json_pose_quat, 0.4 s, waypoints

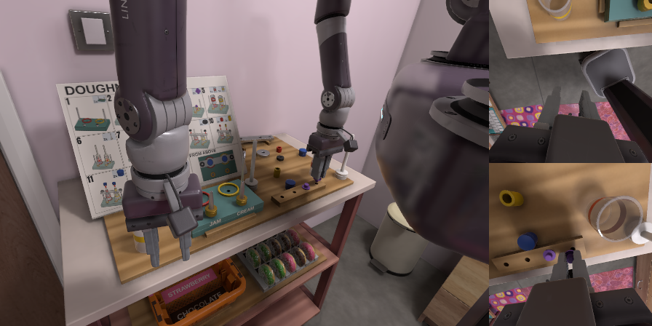R 266 -297 65, 0 0 -100, -48 -88 0, 12. L 366 189 126, 0 0 -100, -65 -76 0, 33. Base. Camera 148 371 438, 42 -76 -49, -85 -52 7
{"right": {"position": [0.266, -0.297, 0.065], "rotation": [0.001, 0.969, -0.247, 0.003], "gripper": 0.012}, "left": {"position": [0.366, 0.189, 0.126], "rotation": [0.001, -0.937, 0.349, 0.002], "gripper": 0.033}, "base": [0.000, 0.000, 0.000]}

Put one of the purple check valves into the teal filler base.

{"right": {"position": [0.288, -0.230, 0.097], "rotation": [0.000, 0.938, -0.346, 0.004], "gripper": 0.008}, "left": {"position": [0.367, 0.189, 0.126]}}
